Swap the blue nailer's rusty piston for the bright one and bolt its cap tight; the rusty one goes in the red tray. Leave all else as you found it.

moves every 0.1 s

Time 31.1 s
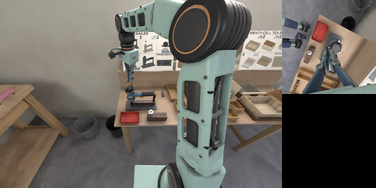C544 R481591373500600500442500581003e525512297

R499500502500560500500
R499500503500559500500
R500501502500556499500
R500502501500548499500
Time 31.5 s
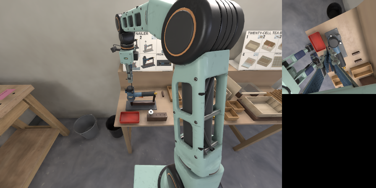C544 R481592374500600500522500598003e521512297

R501504501501530500500
R500505501501511500500
R500504500
hold
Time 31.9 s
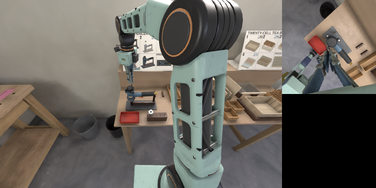C544 R481593375500600500539500592003e520512296

hold
R500501499500475500500
R500501498499450500500
R500501498499440500500e510501504
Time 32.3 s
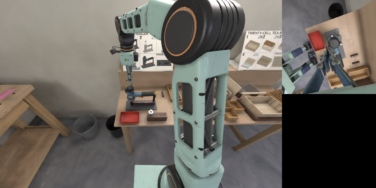C544 R481593374500600500493500600003e521512296

R500501498499441501500
R501501498499440501500
R501501498499440501500
R502501499500440500500
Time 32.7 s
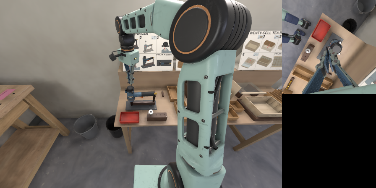C544 R481593373500600500418500557003e525512297

R502501499500440501500
R502501500499440501500
R502501501499440500500e511503507
R501501501500440500500
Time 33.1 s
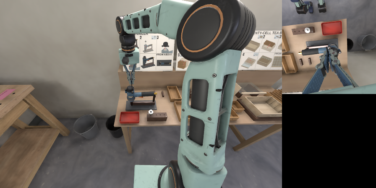C544 R482593373500600500402500483003e529513299

R502502501500440501500
R501502502499440501500
R501502503499441500500
R500502503499441501500e513507510
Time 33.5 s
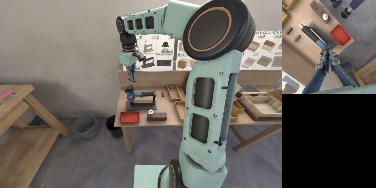C544 R483593373501600500452500412003e533514301

R500502503499441501500
R499502503499440501500
R499502502500440501500
R498502502500440501500e514509511
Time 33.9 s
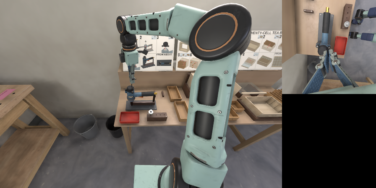C544 R483593375501600501549500413003e538517306

R498502502499441501500
R498502502498441501500
R498502501499440501500
R497502500499440501500
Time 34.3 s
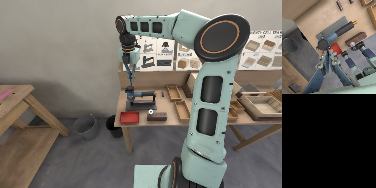C544 R482592375500600501598500483003e543522311

R498501500499445501500
R499498500499468500500e507509510
R500494500500497500500
R501494500500527500500
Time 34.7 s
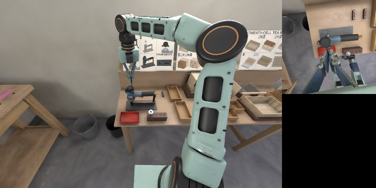C544 R482591375500600500599500513003e546525314

R502497499500549500500
R502500499501559500500
R502500499501560500500
R502499498500559500500
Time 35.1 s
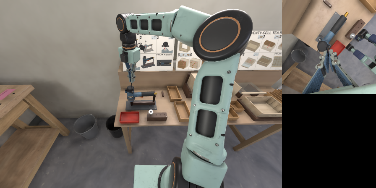C544 R483591375500600500581500441003e541519309

R502499498500559499500
R501500498500559499500e490493491
R500500498501560500500
R500500498501560500500
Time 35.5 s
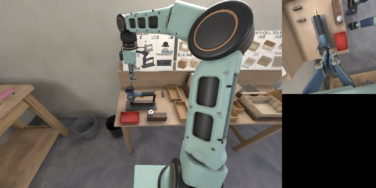C544 R483591374500600500494500400003e536516304

R499500497500559500500
R499500498500560499500
R499500498500559499500
R498500498500560500500
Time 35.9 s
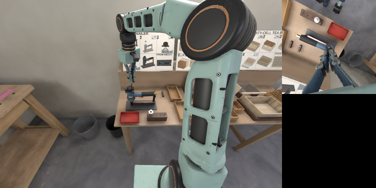C544 R483591373500600500418500442003e531514300

R498500499501560500500
R498500500501559500500e493498497
R497500500500560500500
R498500501500560500500
